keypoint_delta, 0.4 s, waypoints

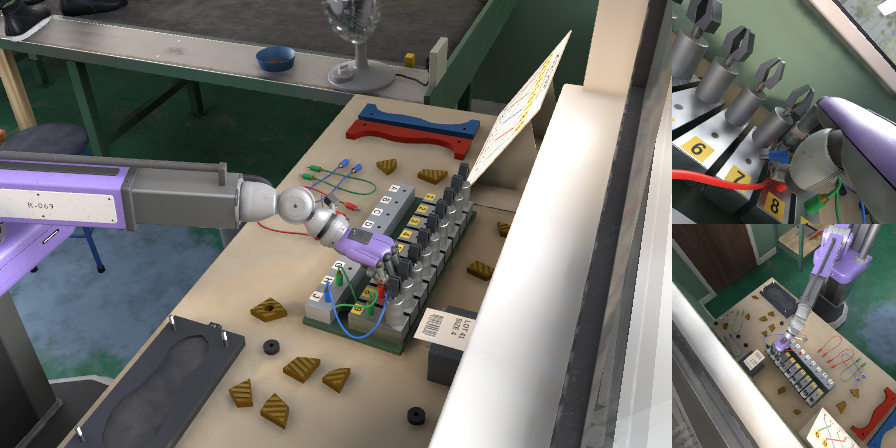R 65 889 975, 33 93 -13, 87 -36 -33, 0, tips 15 35 122, 16 61 122, 6 34 84, -9 31 78, -18 32 70. Base. Camera 962, -3 61 79, 100 4 0

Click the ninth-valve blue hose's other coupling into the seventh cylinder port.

R503500499497501501497502501t502516494i503483495m501498493r500498494l502499493 B500500500
